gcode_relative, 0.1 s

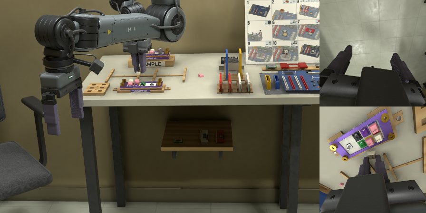R 312 -119 68, 0 -14 -99, 100 -1 0, 16. L 167 627 169, 0 0 -100, 0 -100 0, 94. Base. Camera -470 1595 616, 36 -87 -35, -93 -37 -5

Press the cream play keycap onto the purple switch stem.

T1 G91 G1 X-1.9 Y5.0 Z-0.2 A-0.1 B0.0 C-9.2 S11.0
